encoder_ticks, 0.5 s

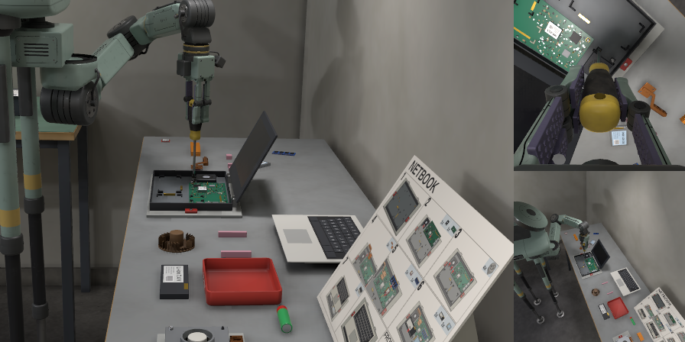R joints -74 106 58 130 -124 -103 80, 525 21 187, 0 0 -100, -59 81 0, 31. Torso joints 598. Base. Camera 486 -1881 592, 10 96 -28, 99 -9 4
1203,3257,2704,3524,640,881,2958,31,598,0,0,2048

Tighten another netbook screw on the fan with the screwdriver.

1215,3236,2700,3527,650,869,3639,21,599,0,0,2048
